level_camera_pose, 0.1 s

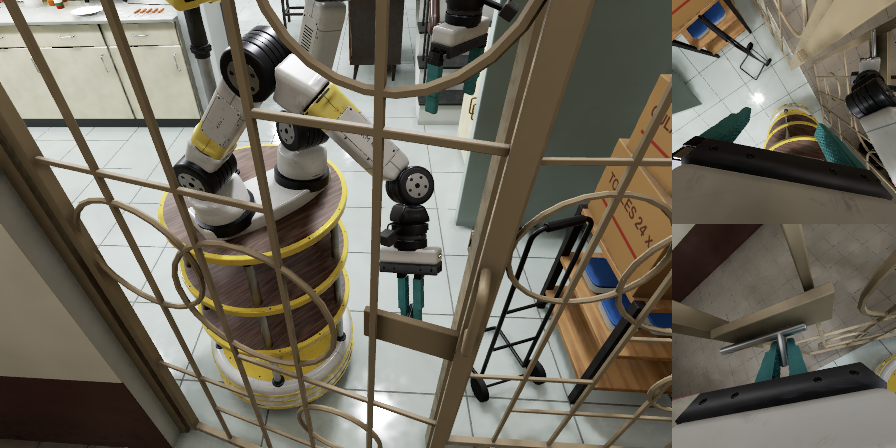R 119 687 489, 0 81 -58, -91 25 34, 14. L 219 380 811, 0 100 0, -76 0 -65, 110. Camera 1674, -3 66 75, 100 4 0
R530672372500581442409525534014 L555595453500600500424500435110

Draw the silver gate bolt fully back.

R531672385503582442407524529000
